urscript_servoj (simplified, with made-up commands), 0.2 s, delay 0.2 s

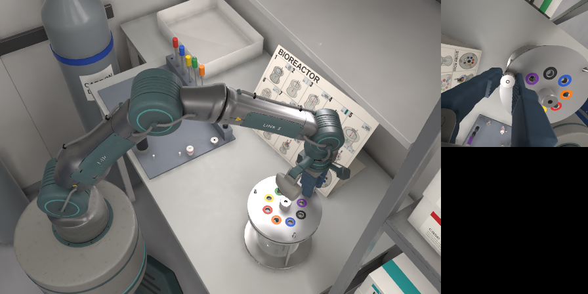R joints 54 35 77 0 68 -133, 399 -512 207, 0 0 -100, -98 20 0, 24. Torso joints 174. Base. Camera -247 -668 1223, 50 34 -80, 56 -83 0
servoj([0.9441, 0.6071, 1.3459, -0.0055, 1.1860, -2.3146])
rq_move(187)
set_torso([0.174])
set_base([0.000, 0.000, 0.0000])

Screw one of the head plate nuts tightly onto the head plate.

servoj([0.9289, 0.5994, 1.3582, 0.0014, 1.1842, -1.3568])
rq_move(215)
set_base([0.000, 0.000, -0.0002])
